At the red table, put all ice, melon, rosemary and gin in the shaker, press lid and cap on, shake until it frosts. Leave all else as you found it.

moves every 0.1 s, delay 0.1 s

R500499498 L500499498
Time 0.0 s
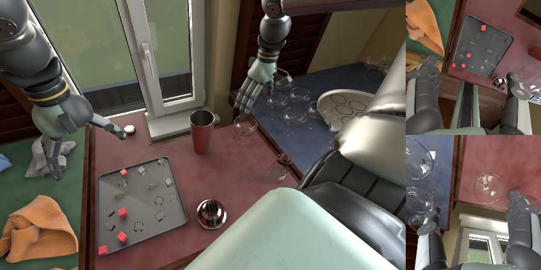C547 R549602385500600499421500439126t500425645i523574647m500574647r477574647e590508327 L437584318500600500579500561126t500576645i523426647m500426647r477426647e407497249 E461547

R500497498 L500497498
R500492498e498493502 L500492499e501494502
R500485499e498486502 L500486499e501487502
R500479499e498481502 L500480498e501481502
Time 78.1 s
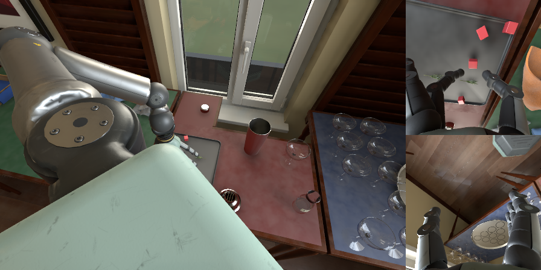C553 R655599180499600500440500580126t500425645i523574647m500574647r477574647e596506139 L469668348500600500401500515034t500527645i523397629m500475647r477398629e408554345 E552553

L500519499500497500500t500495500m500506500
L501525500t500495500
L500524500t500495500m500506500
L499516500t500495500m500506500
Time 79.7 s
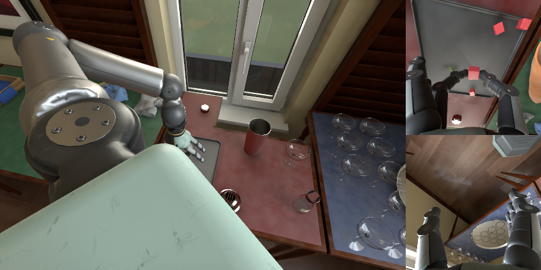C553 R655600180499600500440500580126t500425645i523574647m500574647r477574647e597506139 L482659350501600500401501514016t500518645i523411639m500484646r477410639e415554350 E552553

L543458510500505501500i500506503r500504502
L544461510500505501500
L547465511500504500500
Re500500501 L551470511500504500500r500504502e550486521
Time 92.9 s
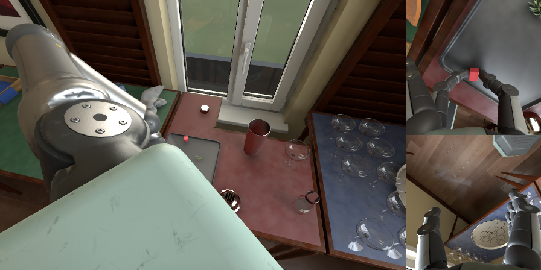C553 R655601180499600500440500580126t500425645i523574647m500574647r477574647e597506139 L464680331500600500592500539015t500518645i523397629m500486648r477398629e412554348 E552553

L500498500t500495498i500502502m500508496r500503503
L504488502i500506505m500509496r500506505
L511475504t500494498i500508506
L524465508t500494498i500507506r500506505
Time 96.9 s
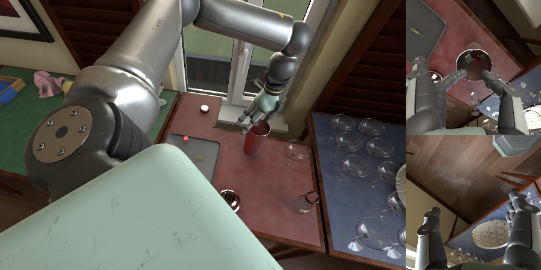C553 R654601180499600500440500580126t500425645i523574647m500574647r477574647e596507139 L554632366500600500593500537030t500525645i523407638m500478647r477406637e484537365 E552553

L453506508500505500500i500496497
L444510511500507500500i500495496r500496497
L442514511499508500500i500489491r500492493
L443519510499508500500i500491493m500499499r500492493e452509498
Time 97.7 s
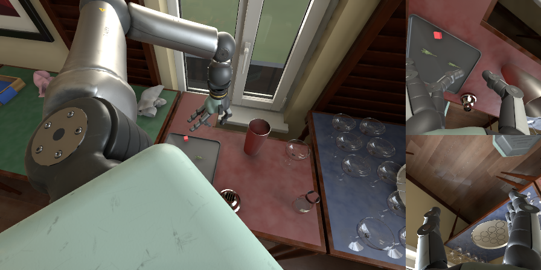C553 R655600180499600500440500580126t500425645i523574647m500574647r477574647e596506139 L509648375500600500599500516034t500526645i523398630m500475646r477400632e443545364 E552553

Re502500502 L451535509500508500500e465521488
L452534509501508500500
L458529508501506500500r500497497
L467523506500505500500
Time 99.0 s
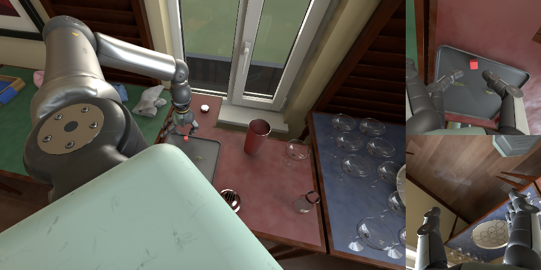C553 R655600180499600500440500580126t500425645i523574647m500574647r477574647e597506139 L482670381500600500600500504033t500526645i523398629m500475646r477400631e427554358 E552553

L499525500500489500500m500504500
L499520500t500496500m500504500
L499510499t500495500m500504500
Lt500495500m500504500
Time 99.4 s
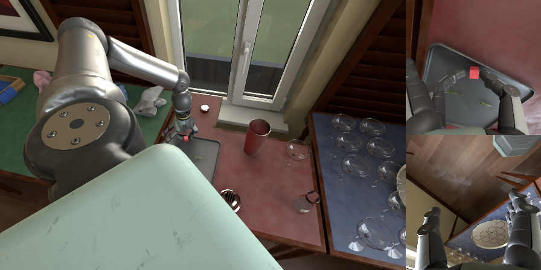C553 R655600180499600500440500580126t500425645i523574647m500574647r477574647e596506139 L482679381500600500599500516022t500519645i523398629m500480646r477400632e431556360 E552553

Lt500496500m500504500
Lt500496500m500504500
Lt500495500m500504500
L499499499t500498499m500502499
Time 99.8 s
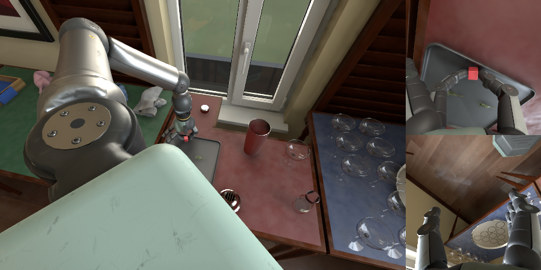C553 R655601180499600500440500580126t500425645i523574647m500574647r477574647e596506139 L483679381500600500599499516016t500517645i523398629m500483647r477400632e431556360 E552553

L502489499t500496498i500504503m500507497r500499499
L508476498t500496498i500506505m500508497r500503502
L521463496t500495498i500506505m500509497r500505504
L532457493i500506505m500508498r500505504
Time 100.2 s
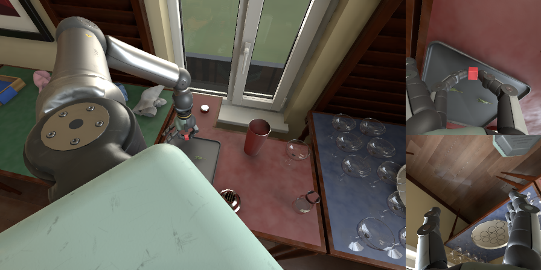C553 R655600180499600500440500580126t500425645i523574647m500574647r477574647e597506139 L485673380500600500599500516014t500516644i523402633m500484646r477404635e430554359 E552553

L540456492i500506505r500502502
L544457492i500507505
L545460492i500506504r500501500
L546461491i500503502
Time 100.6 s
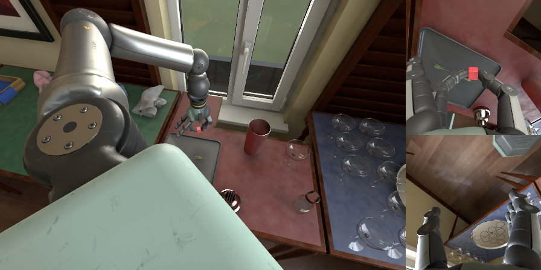C553 R655600180499600500440500580126t500425645i523574647m500574647r477574647e596506139 L503654377500600500599500516014t500516644i523409638m500484646r477408638e439550363 E552553

L546464491i500503502r500502501
L547465490i500503502r500505503
L549469489i500502501r500506504e548474507
L552472490e553470504
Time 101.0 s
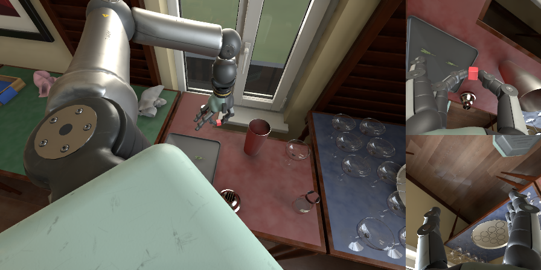C553 R655600180499600500440500580126t500425645i523574647m500574647r477574647e596506139 L520640373500600500599500516014t500516644i523412640m500484646r477410639e451546366 E552553

L555478490e556473500
L554488489i500502501e557481496
L549496490e553490494
L537503492
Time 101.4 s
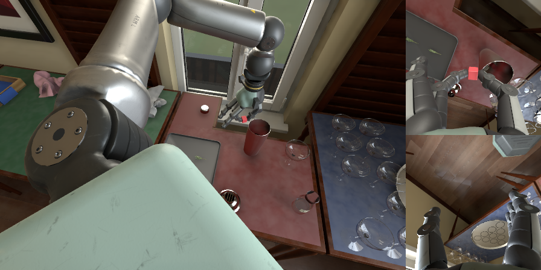C553 R654601180499600500440500580126t500425645i523574647m500574647r477574647e596506139 L547631368500600500599500516014t500516644i523414641m500484646r477415642e479534366 E552553

L524508495i500503501
L513509497
L505506499
L500502500
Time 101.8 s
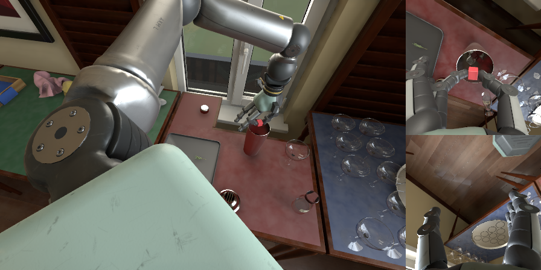C553 R654601180499600500440500580126t500425645i523574647m500574647r477574647e596507139 L557635365500600500599500516014t500516644i523417642m500484646r477415642e488536364 E552553

hold
hold
Lt500496499i500501501
Lt500503502i500497499m500499501r500497498
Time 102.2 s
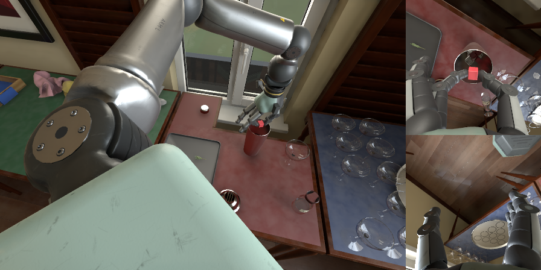C553 R654601180499600500440500580126t500425645i523574647m500574647r477574647e596507139 L557635365500600500599500516014t500516644i523417642m500484646r477415642e488536364 E552553

Lt500523506i500491495m500479505r500491494
L499499500t500543506i500487491m500462506r500486490
Lt500551501i500487491m500454502r500485489
Lt500543495i500488491m500463496r500489491
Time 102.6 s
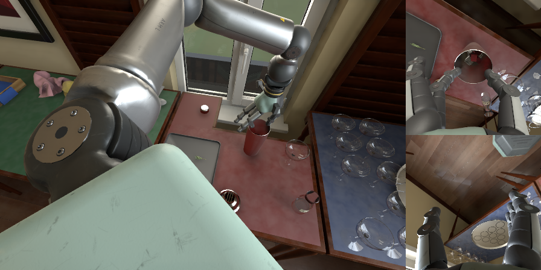C553 R654601180499600500440500580126t500425645i523574647m500574647r477574647e596507139 L557635365500600500599500516078t500548652i523406636m500453653r477403634e488536364 E552553

Lt500526494m500473494r500494495
Lt500514495i500495496
Lt500508497r500497498
Lr500498498
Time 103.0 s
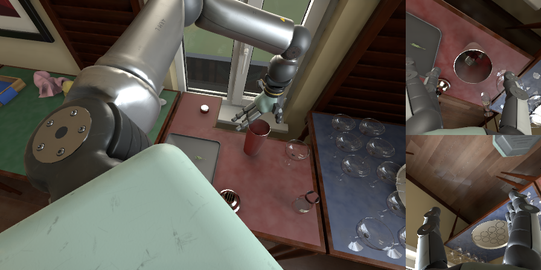C553 R654601180499600500440500580126t500425645i523574647m500574647r477574647e596507139 L557635365500600500599500516126t500573646i523398630m500427647r477398630e488536364 E552553

L498499500t500501499m500501499
L492497499500497500500t500496499m500505499
L487495498500495500500t500492500m500508500
L485494497500494500500t500490500m500510500
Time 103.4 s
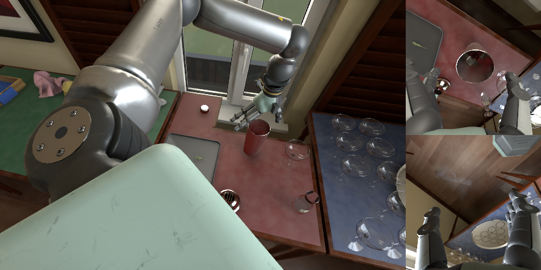C553 R654601180499600500440500580126t500425645i523574647m500574647r477574647e596507139 L554634365500600500598500520122t500571645i523397629m500431647r477397629e485536365 E552553

L484495497500493500500t500490500m500510500
L481496496500492500500t500491499m500511499
L478498496500491500500t500493499m500510499
L476499496500490500500t500494500m500511500
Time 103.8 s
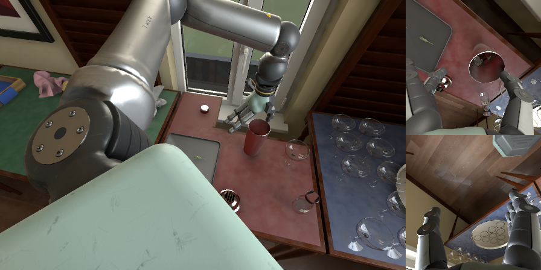C553 R654601180499600500440500580126t500425645i523574647m500574647r477574647e596507139 L547633364500600500595500532098t500560645i523397629m500444646r477397629e477536366 E552553

L474500495500489500500t500494500m500511500
L475503495500489500500t500493500m500512497
L476507496500489500500t500492500m500512492
L477511496500489500500t500491500m500512488
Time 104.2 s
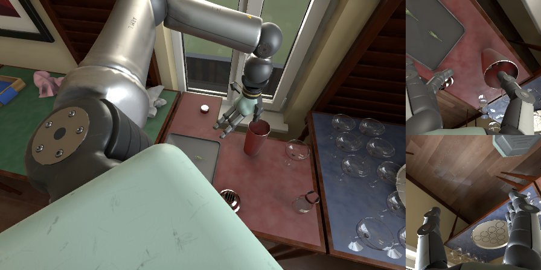C553 R654601180499600500440500580126t500425645i523574647m500574647r477574647e596507139 L536634362500600500588500547077t500554645i523397629m500459644r477397629e467539367 E552553

L478514496500489500500t500491499m500511487
L479515496499489500500t500491496m500510491e484505500
L480515496500489500500t500491492m500510495
L480516496500489500500t500491489m500509498
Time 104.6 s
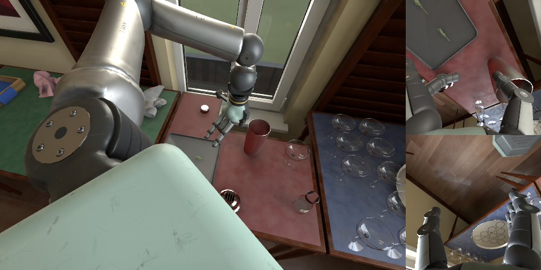C553 R655601180499600500440500580126t500425645i523574647m500574647r477574647e596506139 L528641361500600500579500561054t500543642i523397629m500472631r477397629e459542367 E552553

L480518496500489500500t500491487m500506500
L480518496500489500500t500490490m500504500
L481517496500489500500t500491494
L481517496500490500500t500492498
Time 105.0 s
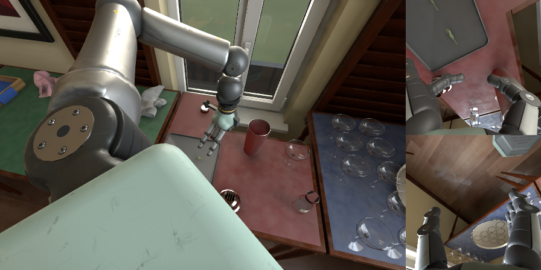C553 R655601180499600500440500580126t500425645i523574647m500574647r477574647e596506139 L519649359500600500568500574036t500531629i523397629m500478631r477397629e453546367 E552553

L481518497500490500500t500493500
L482518497500489500500t500494501
L482518497500489500500t500495500i500501501m500503499r500502501
L482518496500490500500t500499500i500500499m500501500r500501500
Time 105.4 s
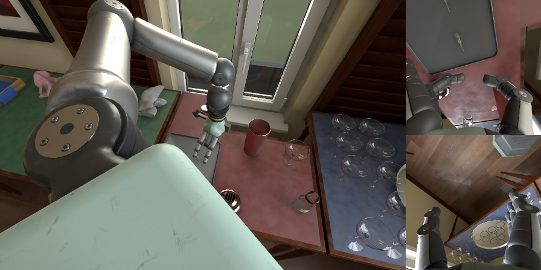C553 R655601180499600500440500580126t500425645i523574647m500574647r477574647e596506139 L512657358500600500555500584028t500525629i523398629m500479631r477398629e447550366 E552553

L482519496500491500500i500500499r500499500
L483519497500491500500t500499500i500499499m500499500
L483519497500492500500r500499500
L484518497501493499500
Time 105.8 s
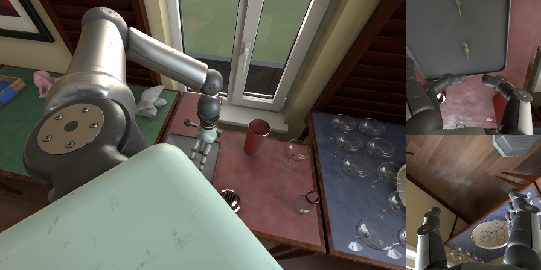C553 R655601180499600500440500580126t500425645i523574647m500574647r477574647e596506139 L505666357500600500543501590027t500524629i523397628m500479630r477397628e443553364 E552553

L486516497501495499500
L488515497
L491514498
L492513499500500500500
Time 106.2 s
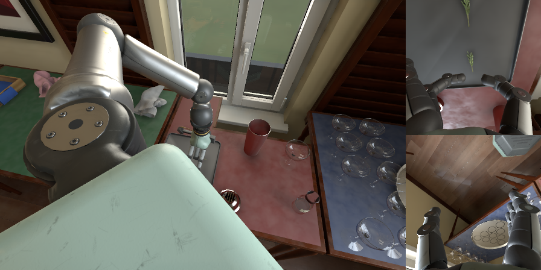C553 R655601180499600500440500580126t500425645i523574647m500574647r477574647e596506139 L500673356500600500539499592027t500523629i523397629m500479630r477397629e440556364 E552553

L493512499
L495510498
L496508498e499507499
L497507499e498507499
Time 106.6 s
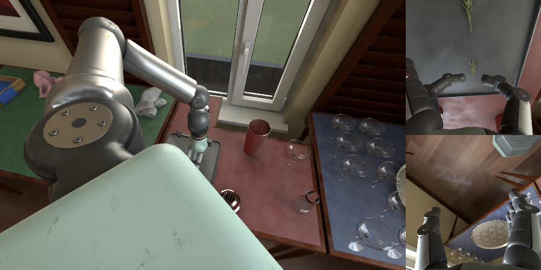C553 R655601180499600500440500580126t500425645i523574647m500574647r477574647e596506139 L498678356500600500539500592027t500523629i523397629m500479630r477397629e440558363 E552553

L497506500e499506499
hold
L499501500
hold
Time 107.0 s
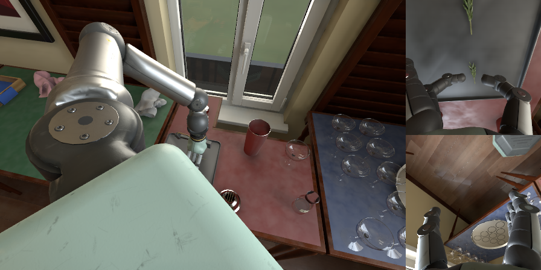C553 R655601180499600500440500580126t500425645i523574647m500574647r477574647e596507139 L497680356500600500539500592027t500523629i523397629m500479630r477398629e440560363 E552553

hold
L499499499
hold
hold
L500499499
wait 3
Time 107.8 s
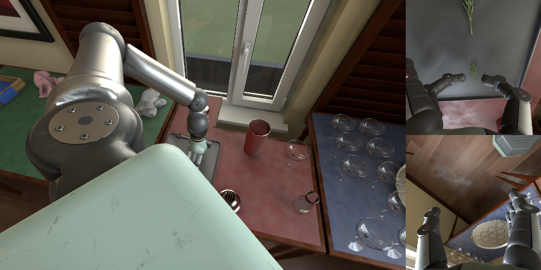C553 R655601180499600500440500580126t500425645i523574647m500574647r477574647e596507139 L497680356500600500539500592027t500523629i523397629m500479630r477398629e440560363 E552553

L499500500500496500500
L498503500500490500500
L497505500500486500500
L498505500500485500500
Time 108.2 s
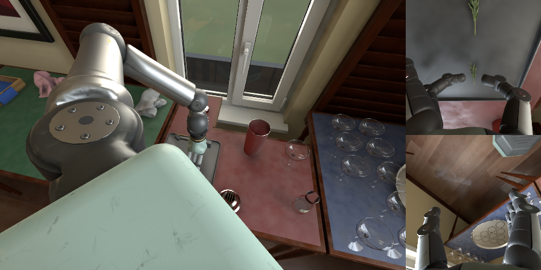C553 R655601180499600500440500580126t500425645i523574647m500574647r477574647e596507139 L497681356500600500527500596027t500523629i523397629m500479630r477398629e440560363 E552553

L498504500500489500500
L499505500500495500500
L499505500
L499505499
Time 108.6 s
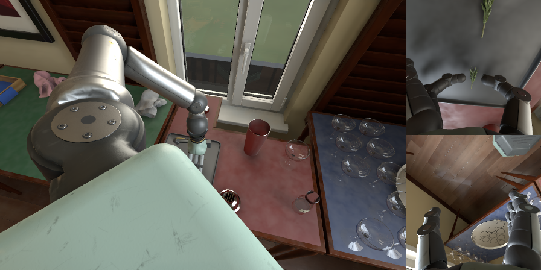C553 R655601180499600500440500580126t500425645i523574647m500574647r477574647e596507139 L497683356500600500517500599027t500523629i523397629m500479630r477398629e440561363 E552553

L499505499
L500504500
L499504500
L500499499
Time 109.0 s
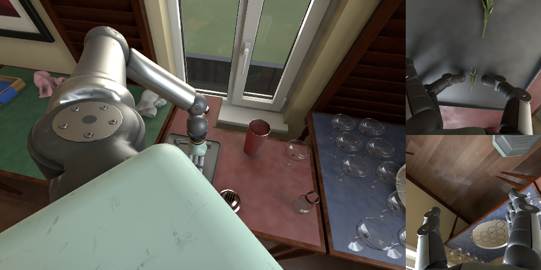C553 R655601180499600500440500580126t500425645i523574647m500574647r477574647e597507139 L497685356500600500517500598026t500522628i523397629m500479630r477398629e441562363 E552553

Lt500501501
hold
hold
hold
hold
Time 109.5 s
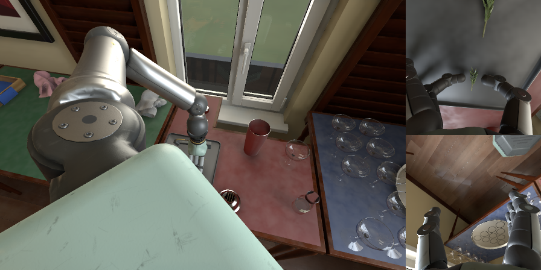C553 R655601180499600500440500580126t500425645i523574647m500574647r477574647e596507139 L497684356500600500517500598027t500523629i523397629m500479630r477398629e441562363 E552553

hold
Lt500497500m500503500
L499500500t500495500m500505500
hold
Lt500496500m500505500
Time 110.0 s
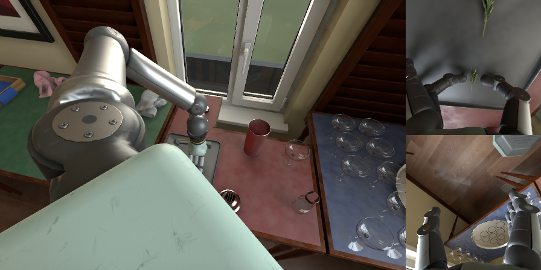C553 R655601180499600500440500580126t500425645i523574647m500574647r477574647e596507139 L497685356500600500517500598020t500520629i523397629m500482630r477398629e441562363 E552553

Lt500497500m500505500
hold
Lt500497500m500505500
Lt500497500m500505500
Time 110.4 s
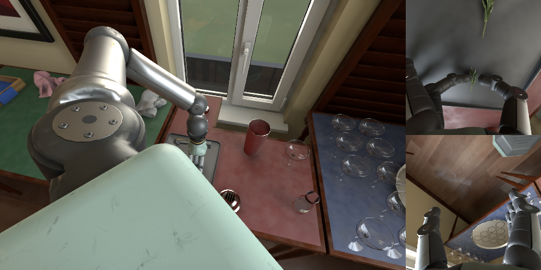C553 R655601180499600500440500580126t500425645i523574647m500574647r477574647e596507139 L497685356500600500517500598013t500517629i523397629m500487630r477398629e441562363 E552553

Lt500497500
Lt500496500m500505500
Lt500496500m500505500
Lt500500499i500501501m500502499
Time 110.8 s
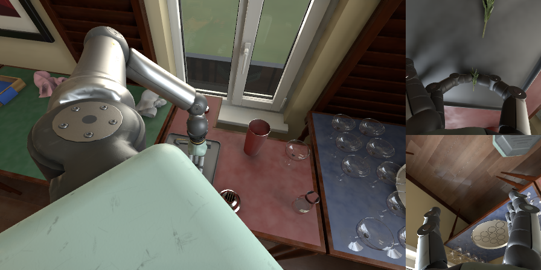C553 R655601180499600500440500580126t500425645i523574647m500574647r477574647e596507139 L497684356500600500517500598006t500514629i523397629m500491631r477398629e441562363 E552553

Lt500499498i500505505m500505497r500503502
Li500506505r500506505
L500498500t500497499i500506505m500506497r500507505
L499494500i500506505r500506505
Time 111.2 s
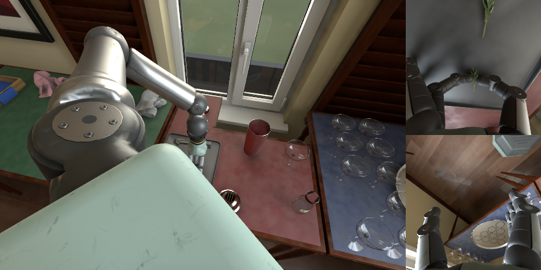C553 R655601180499600500440500580126t500425645i523574647m500574647r477574647e596507139 L497684356500600500517500598005t500514628i523402633m500492630r477402633e441562363 E552553

L501487500i500506505r500506505
L504478500i500506505r500507505
L512468502
L523459504
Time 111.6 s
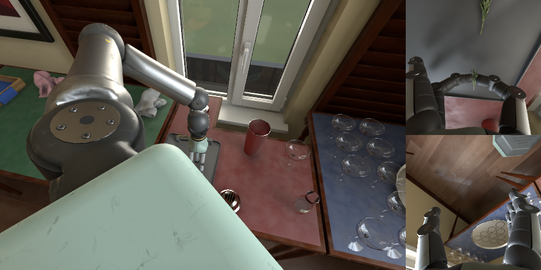C553 R655601180499600500440500580126t500425645i523574647m500574647r477574647e597507139 L499675356500600500517500598004t500513628i523408638m500492631r477410639e439559363 E552553

L532455506r500504503
L536456507r500505503
L539457508e530486509
L540458508m500506496r500501500e535484509
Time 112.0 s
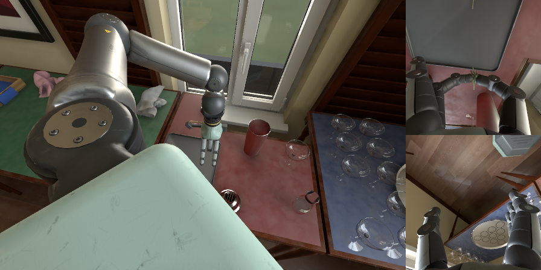C553 R655601180499600500440500580126t500425645i523574647m500574647r477574647e596507139 L514656359500600500517500598004t500513628i523409639m500492631r477415642e447554366 E552553

L543460508r500501500e538482508
L543464507e543476505
L546468508r500503501e546471503
L549475509e551471499
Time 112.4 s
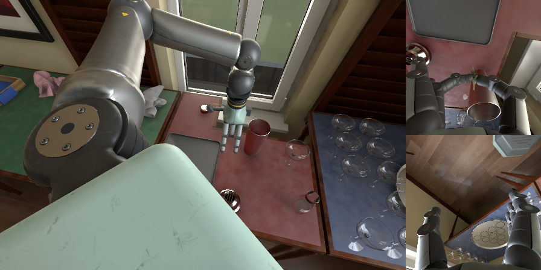C553 R655601180499600500440500580126t500425645i523574647m500574647r477574647e596507139 L534640363500600500517500598004t500513628i523409639m500492631r477416642e465544368 E552553

L547485509e550479496
L542496508e546490494
L531504506e535500495
L518510504
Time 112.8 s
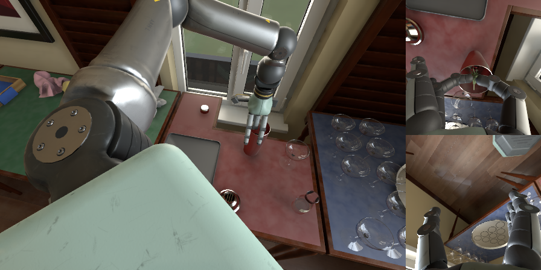C553 R654601180499600500440500580126t500425645i523574647m500574647r477574647e596507139 L552637366499600500517500598004t500513628i523409639m500492631r477418643e483538366 E552553

L508509502
hold
L499500500
hold
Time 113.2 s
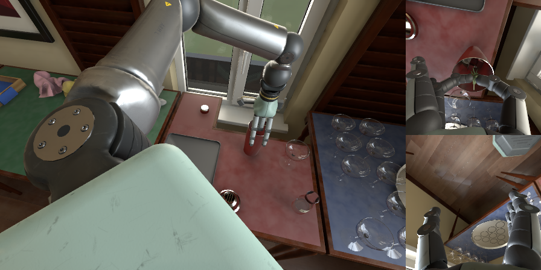C553 R654601180499600500440500580126t500425645i523574647m500574647r477574647e596507139 L554640366500600500517500598004t500513628i523409639m500492631r477418643e486540365 E552553

hold
hold
hold
L498500501
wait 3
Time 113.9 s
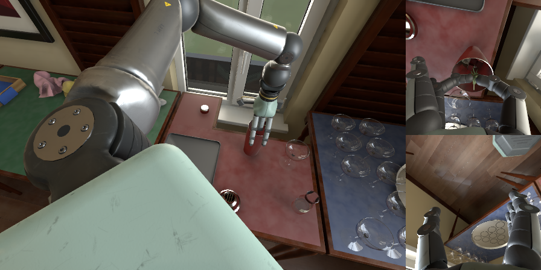C553 R654601180499600500440500580126t500425645i523574647m500574647r477574647e596507139 L554640366500600500517500598004t500513628i523409639m500492631r477418643e486540365 E552553

L498498500t500499500m500503498
L498497500t500501500m500501500
L499496500m500499500
L499496500t500501500
L499496500t500501500m500498500
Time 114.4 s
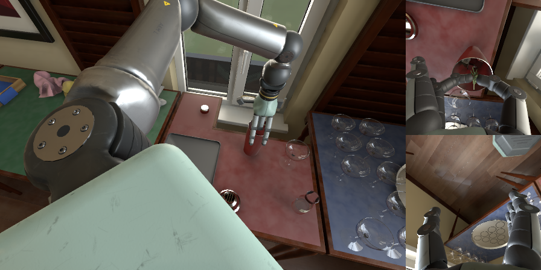C553 R654601180499600500440500580126t500425645i523574647m500574647r477574647e596507139 L554639366500600500517500598006t500514628i523409639m500491631r477418643e485539365 E552553

L499495500t500502500
L499493500t500505500i500499499m500494500r500499499
L496493499t500509501i500494495m500490500r500490494
L483496498t500509501i500493495m500489499r500485491
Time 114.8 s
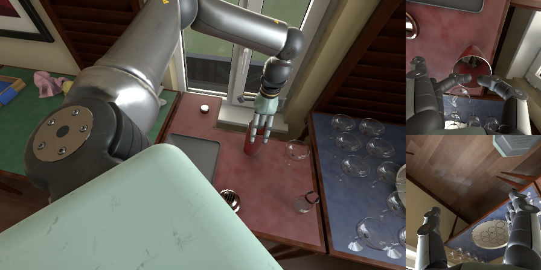C553 R654601180499600500440500580126t500425645i523574647m500574647r477574647e596507139 L554636366500600500517500598014t500518628i523408638m500486631r477416642e484538365 E552553

L469499498500501500500t500506501i500491493r500485491
L454503498t500502500i500493494
L444507496500502500500i500495496r500493494
L440512496
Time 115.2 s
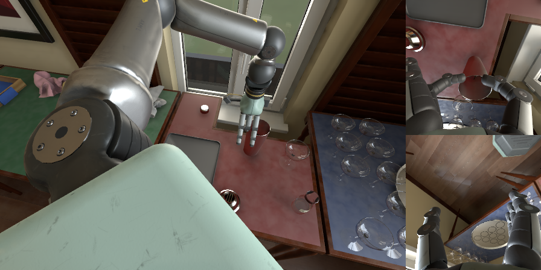C553 R654601180499600500440500580126t500425645i523574647m500574647r477574647e596507139 L536638366500600500519500598027t500523629i523399631m500479630r477401632e466540367 E552553

L444515496500502500500i500498498e450509497
L444520496499502500500r500498498e452511493
L446523496499502500500
L448526496500502500500
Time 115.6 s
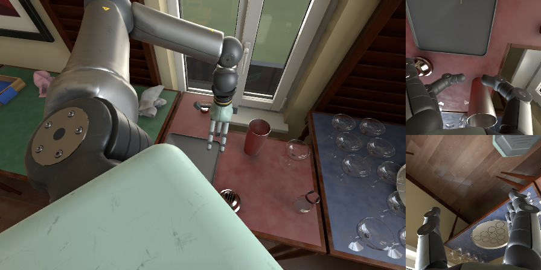C553 R655600180499600500440500580126t500425645i523574647m500574647r477574647e596506139 L512645365500600500522500598027t500523629i523398629m500478630r477398629e444545365 E552553

L449528496500502500500r500499500
L450531496500502500500
L451533496500502500500
L453534496500502500500
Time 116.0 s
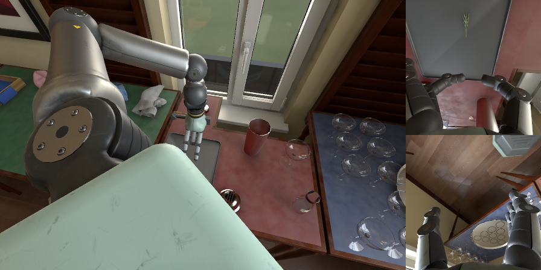C553 R655600180499600500440500580126t500425645i523574647m500574647r477574647e596506139 L491659364500600500525500597027t500523629i523398629m500478630r477397629e426552357 E552553

L455535497
L462533498501501500500e483503489
L471529498e493500496
L482524498
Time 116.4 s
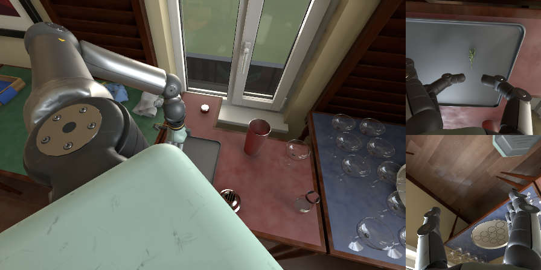C553 R655601180499600500440500580126t500425645i523574647m500574647r477574647e597507139 L475675363500600500527500596027t500523629i523398629m500478630r477397629e418555352 E552553

L491518499500500500500
L497508500
hold
hold
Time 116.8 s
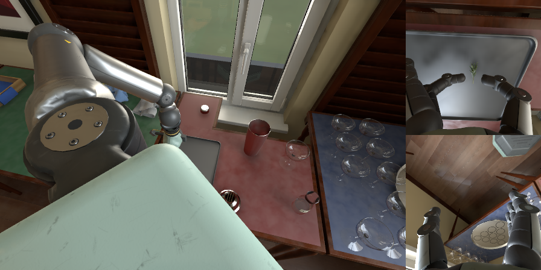C553 R655601180499600500440500580126t500425645i523574647m500574647r477574647e597507139 L472680363500600500527500596027t500523629i523398629m500478630r477397629e419556353 E552553

hold
hold
L501499499
hold
